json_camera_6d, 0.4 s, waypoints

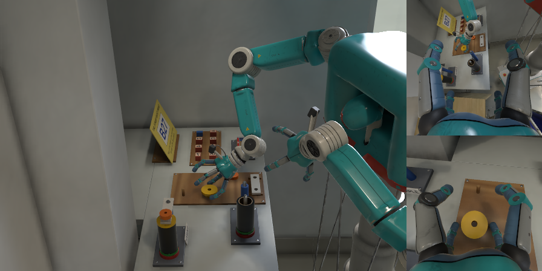R 3 161 1748, -77 59 26, 38 9 92, 97, tips 0 -55 123, 55 0 124, 0 55 123, -55 0 123. L 222 46 1299, -18 16 97, 83 -50 24, 126, tips 0 73 123, 73 0 123, 0 -73 123, -73 0 123. Base. Camera 1091, -4 -86 -51
{"right": {"position": [0.003, 0.161, 1.748], "rotation": [-0.518, -0.804, 0.292, 0.380, 0.089, 0.921], "gripper": 0.097, "thumb": [0.000, -0.055, 0.123], "index": [0.055, 0.000, 0.124], "middle": [0.000, 0.055, 0.123], "ring": [-0.055, 0.000, 0.123]}, "left": {"position": [0.222, 0.046, 1.299], "rotation": [-0.521, -0.852, 0.042, 0.833, -0.498, 0.239], "gripper": 0.126, "thumb": [0.000, 0.073, 0.123], "index": [0.073, 0.000, 0.123], "middle": [0.000, -0.073, 0.123], "ring": [-0.073, 0.000, 0.123]}, "base": [0.000, 0.000, 0.000]}

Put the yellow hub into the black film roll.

{"right": {"position": [0.003, 0.167, 1.752], "rotation": [-0.518, -0.804, 0.292, 0.380, 0.090, 0.921], "gripper": 0.069, "thumb": [0.000, -0.041, 0.123], "index": [0.042, 0.000, 0.124], "middle": [0.000, 0.043, 0.123], "ring": [-0.041, 0.000, 0.123]}, "left": {"position": [0.222, 0.045, 1.299], "rotation": [-0.521, -0.853, 0.042, 0.834, -0.497, 0.240], "gripper": 0.126, "thumb": [0.000, 0.073, 0.123], "index": [0.073, 0.000, 0.123], "middle": [0.000, -0.073, 0.123], "ring": [-0.073, 0.000, 0.123]}, "base": [0.000, 0.000, 0.000]}
